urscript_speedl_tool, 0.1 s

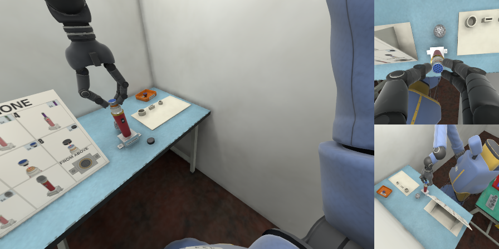R -269 218 391, 0 100 0, 73 0 68, 23, tips 0 -23 176, 15 23 178, -15 22 178. Base. Camera 1195, 0 65 76, 100 0 0

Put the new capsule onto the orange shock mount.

speedl(in_tool([-0.006, 0.000, -0.063, 0.00, 0.00, 0.00]), a=5)
rq_move(194)
set_thumb([0.000, 0.000, 0.000])
set_index([0.000, -0.010, 0.000])
set_middle([0.000, 0.000, 0.000])
set_base([0.000, 0.000, 0.00])
